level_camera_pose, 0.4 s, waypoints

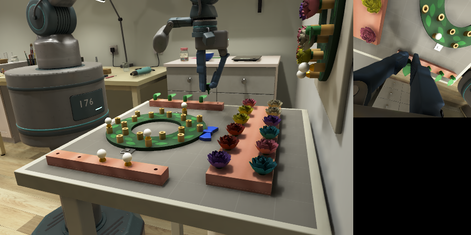R 74 151 733, 0 100 0, -96 0 26, 10. Camera 1024, -2 31 95, 100 5 0
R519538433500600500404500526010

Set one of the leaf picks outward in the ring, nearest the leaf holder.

R495537427500600500401500512007
